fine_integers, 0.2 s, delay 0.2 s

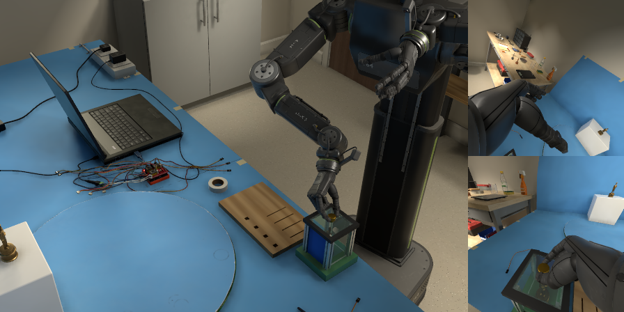R 530 98 159, 14 59 -80, 97 -23 0, 8, tips 13 26 104, 13 53 105, 6 38 52, -8 35 47, -18 36 43. L 502 131 572, 71 -61 -36, -61 -78 12, 81, tips 13 10 103, 18 -89 104, 3 -89 105, -11 -90 102, -24 -88 86. Base. Camera 1505 604 1142, -61 -53 -59, -65 76 0
52962,9752,15869,-20812,-16492,-7018,759,1261,2557,10415,1274,5334,10498,572,3818,5225,-817,3536,4709,-1843,3566,4265,50249,13064,57200,21707,-6530,14242,8060,1264,1029,10332,1775,-8899,10427,332,-8948,10526,-1057,-9014,10208,-2365,-8788,8574,0,0,0

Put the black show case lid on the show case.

53031,9734,15908,-20813,-16491,-7023,1109,1246,2246,10434,1259,5581,10522,572,3821,5218,-826,3475,4742,-1819,3569,4258,50232,13061,57208,21718,-6533,14230,8060,1263,1029,10332,1775,-8898,10428,332,-8947,10526,-1057,-9014,10208,-2365,-8788,8574,-22,-5,1
